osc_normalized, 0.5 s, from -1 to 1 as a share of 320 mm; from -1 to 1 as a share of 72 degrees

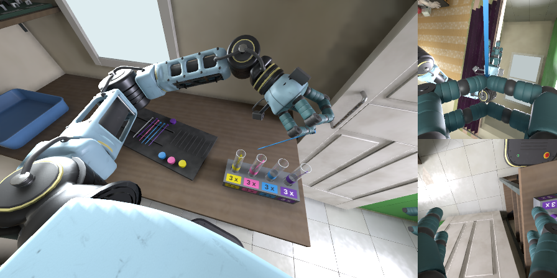R 327 -385 251, 0 0 -100, 0 100 0, 112, tips 19 -66 131, 19 66 131, -19 66 131, -19 -66 131. L 380 -96 357, -28 -91 -30, 96 -24 -16, 0, tips 19 6 109, 19 -7 110, -19 -5 108, -19 6 109. Base. Head 26 53. Camera 119 31 566, 53 26 -80, 44 -90 0

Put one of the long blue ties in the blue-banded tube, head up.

[0.000, -0.002, -0.001, 0.000, 0.000, 0.000, -1.00, 0.000, 0.000, 0.000, 0.000, 0.000, 0.000, 0.000, 0.000, 0.000, 0.000, 0.000, 0.000, -0.009, -0.124, -0.059, -0.103, -0.059, -0.039, 1.00, 0.000, 0.000, 0.000, 0.000, 0.000, 0.000, 0.000, 0.000, 0.000, 0.000, 0.000, 0.000, 0.000, 0.000, 0.000, 0.000, 0.000]
